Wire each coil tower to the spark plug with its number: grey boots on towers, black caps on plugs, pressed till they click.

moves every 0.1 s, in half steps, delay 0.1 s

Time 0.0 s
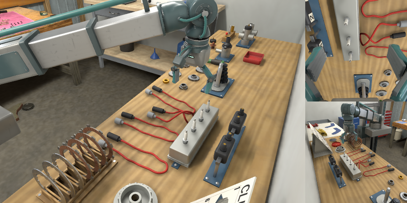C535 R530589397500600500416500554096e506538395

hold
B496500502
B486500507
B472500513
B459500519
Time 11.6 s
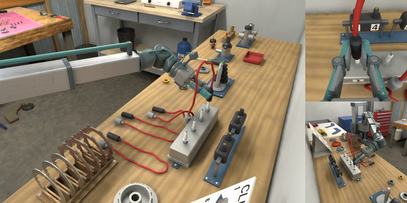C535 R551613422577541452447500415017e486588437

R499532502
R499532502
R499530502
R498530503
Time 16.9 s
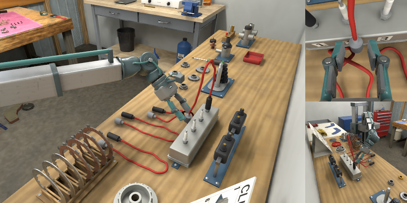C535 R531628412563570466445509417038e473587420

hold
hold
R501502498500500500462
hold
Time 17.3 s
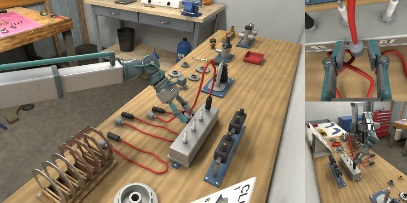C535 R532629411563570466445509417037e473588419

hold
R500500500
hold
hold
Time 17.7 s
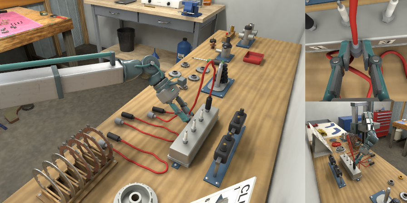C535 R532629411563570466445509417017e474588419

hold
hold
R499478502498494499500
R499452502495488497500
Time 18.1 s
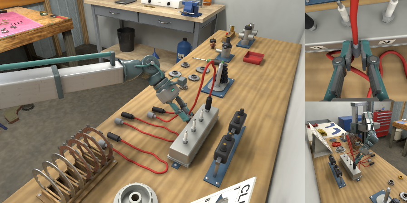C535 R532629411563570466445509417015e473588419

R501416503493478493500
R511394502491470492500
R543400497489466491500
R579418490489466491500
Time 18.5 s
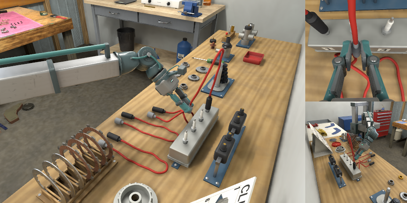C535 R533615412570566473458507410014e471577416

R611448485489468491500
R630468481491472492500
R637480478491474492500
R637486478492474490500
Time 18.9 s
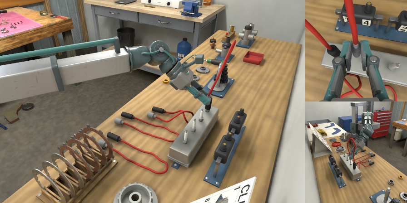C535 R552608409577562481473503404014e485573410

R630492481494476491500
R619496483493480493500
R597502488496484495500
R573504488497490498500
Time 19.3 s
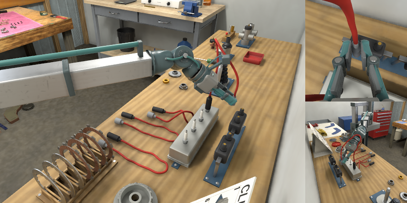C535 R571607406581558488485501401015e502574405

R543504493499494497500
R521502497498496499500
hold
hold
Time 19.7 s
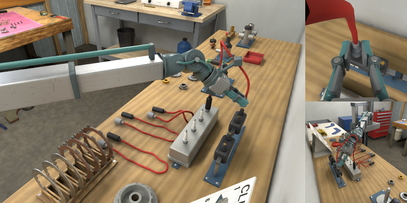C535 R577608406582557490488500401018e507575403

hold
hold
R500510500501500498500
R497520501501502496500
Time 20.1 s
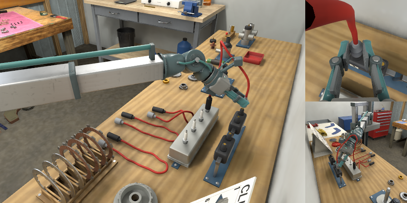C535 R577608406582557490488500401021e507575403

R497528501
R499532502
R500530500
R500530500
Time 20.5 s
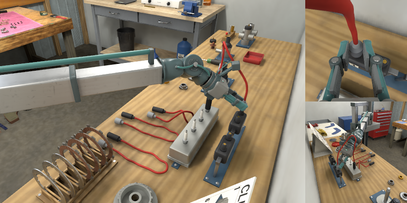C535 R577612405583555489487500401022e506580403

R499530502
R499532502
R499532502
R499536502
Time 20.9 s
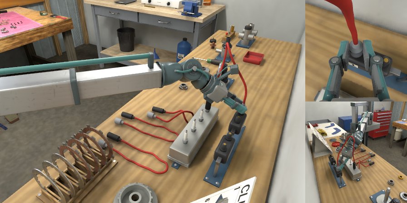C535 R577614405584554490487500401022e506583403

R499532502
R499530502501500506500
hold
hold
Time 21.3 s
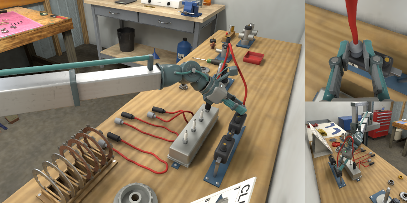C535 R577615405584553490488500401022e506585403

R499514502
R499500502
R499496502
hold
R499496502
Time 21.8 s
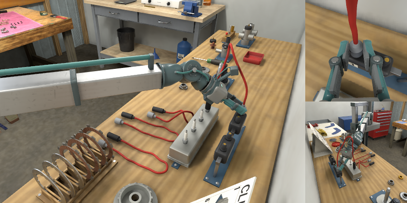C535 R577615405583555490488500401022e506583403

hold
hold
R499498502
R499500502500500500511
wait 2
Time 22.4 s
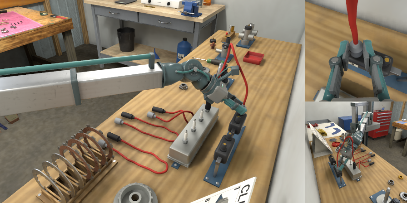C535 R577615405583555490488500401022e506583403

hold
hold
hold
R497500501
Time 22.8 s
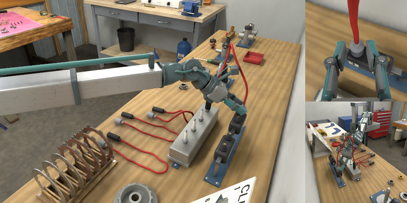C535 R577615406583555490488500401033e506583403

R482488502
R463476504
R440464508
R421460510
R403464512
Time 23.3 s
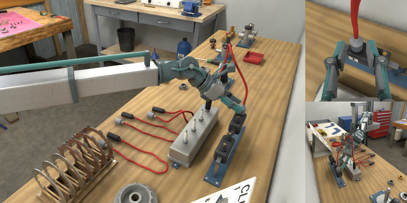C535 R571611406583555490488500401033e499579404

R389470515
R382474515
R378476517
R376482521503500507500
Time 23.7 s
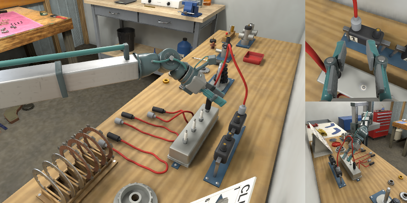C535 R554606408583555490488500401033e481575405

R376490523504502515500
R393506527507506526500
R414520532510508535500
R439530534513510542500
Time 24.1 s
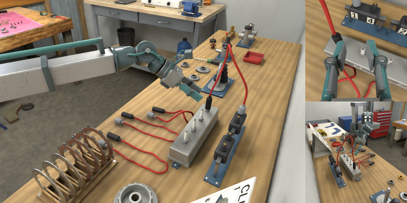C535 R535605412578562490486501401033e467570408

R458536534513510545500
R467538536514510548500
R470540535514508548497
R471540533514508548497
